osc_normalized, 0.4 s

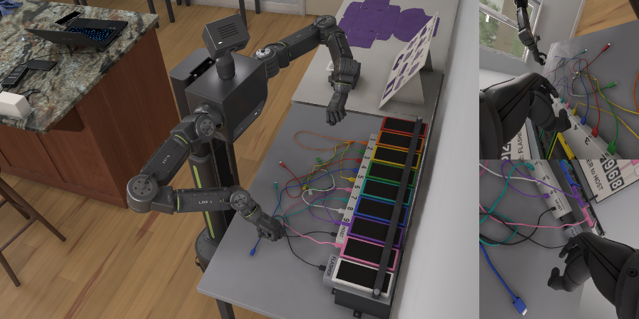R 410 -317 75, 9 -19 -98, 91 42 0, 13, tips 14 22 91, 14 57 92, 5 37 62, -8 34 55, -18 33 50. L 400 180 196, 34 -6 -94, 18 98 0, 15, tips 14 -20 91, 14 -59 92, 6 -37 62, -8 -34 56, -17 -33 50. Base. Camera 957 -1023 1370, -47 53 -71, 81 57 -11

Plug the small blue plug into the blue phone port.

[-0.227, -0.160, -0.158, 0.078, 0.020, -0.288, 0.67, 0.000, 0.000, 0.000, 0.000, 0.000, 0.000, 0.000, 0.000, 0.000, 0.000, 0.000, 0.000, 0.000, 0.000, 0.000, 0.000, 0.000, 0.000, 0.000, 0.000, 0.000, 0.63, 0.000, 0.000, 0.000, 0.000, 0.000, 0.000, 0.000, 0.000, 0.000, 0.000, 0.000, 0.000, 0.000, 0.000, 0.000, 0.000, 0.000, 0.000]
